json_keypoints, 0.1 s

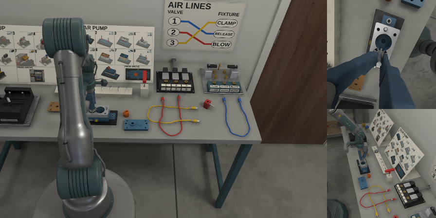R 470 202 942, -1 0 -100, -95 -30 1, 11. Camera -329 -312 1928, 66 14 -73, 27 -96 6
{"arm": {"points": [470.7, 201.3, 1061.6, 484.6, 206.2, 941.5, 455.3, 197.0, 941.7]}}

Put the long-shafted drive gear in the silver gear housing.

{"arm": {"points": [470.4, 200.4, 1062.1, 479.1, 204.4, 942.1, 460.0, 198.4, 942.2]}}
